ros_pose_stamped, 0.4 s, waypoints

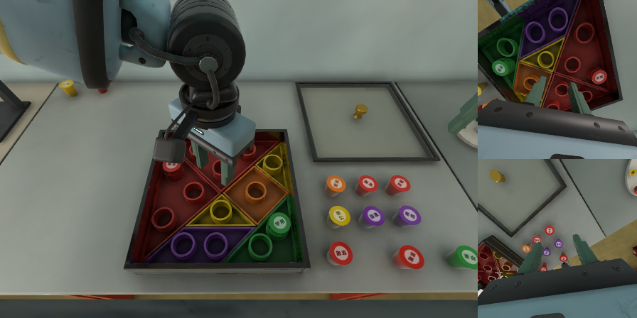R 427 -348 178, 0 1 -100, -43 -90 0, 60. L 417 41 98, -6 4 -100, 61 79 -1, 45. Base. Head 0 55. Camera 211 0 418, 58 0 -82, 0 -100 0
right_pose: {position: {x: 0.4272, y: -0.3482, z: 0.1783}, orientation: {x: -0.976, y: 0.219, z: 0.001, w: 0.003}}
right_gripper: {position: 0.0598}
left_pose: {position: {x: 0.4170, y: 0.0409, z: 0.0977}, orientation: {x: -0.325, y: -0.945, z: -0.010, w: 0.037}}
left_gripper: {position: 0.0445}
base: {forward: 0.0000, left: 0.0000, turn_left: 0.000}
head: {pan: 0.002, tilt: 0.958}

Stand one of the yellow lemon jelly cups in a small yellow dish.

right_pose: {position: {x: 0.4272, y: -0.3482, z: 0.1786}, orientation: {x: -0.976, y: 0.220, z: 0.001, w: 0.002}}
left_pose: {position: {x: 0.4732, y: 0.1221, z: 0.0995}, orientation: {x: 0.020, y: -0.998, z: 0.003, w: 0.066}}
base: {forward: -0.0002, left: 0.0000, turn_left: 0.000}
head: {pan: 0.000, tilt: 0.956}
